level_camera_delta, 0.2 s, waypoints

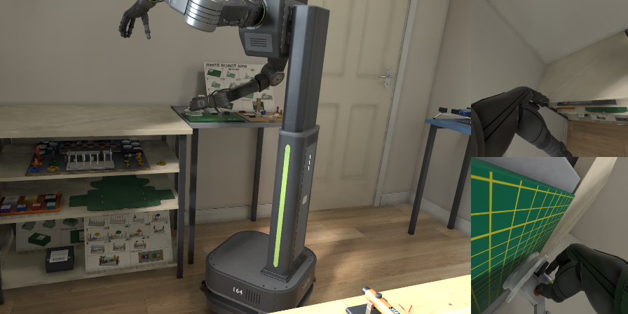R -184 349 2008, -28 21 94, -93 20 -32, 9, tips 13 24 104, 13 55 106, 6 36 63, -8 34 56, -18 33 50. L -344 10 1433, 0 100 0, 87 0 -50, 81, tips 13 10 103, 18 -89 104, 3 -90 105, -11 -90 102, -24 -88 86. Base. Camera 1205, 2 29 96, 100 -6 0

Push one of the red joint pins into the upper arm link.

R502499494500500500501t500501500i500500500m500500500r500500500l500499501 L500500501500500500500 B500500500
